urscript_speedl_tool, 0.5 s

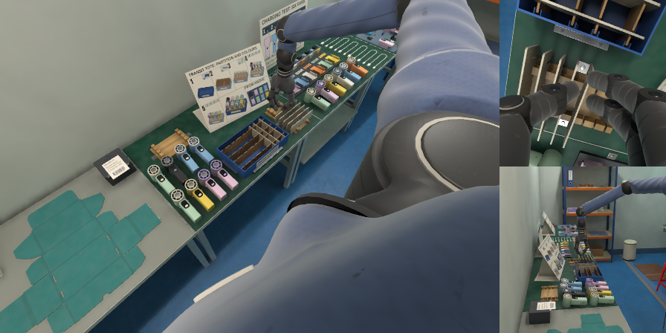R 145 795 873, 1 100 -2, -87 2 49, 7, tips 0 -16 176, 15 14 178, -15 15 178. Base. Camera 1719, 0 83 55, 100 0 0

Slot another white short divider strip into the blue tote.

speedl(in_tool([-0.057, 0.012, 0.052, 0.02, -0.01, 0.47]), a=5)
rq_move(243)
set_thumb([0.000, 0.000, 0.000])
set_index([0.000, 0.000, 0.000])
set_middle([0.000, 0.000, 0.000])
set_base([0.000, 0.000, 0.000])
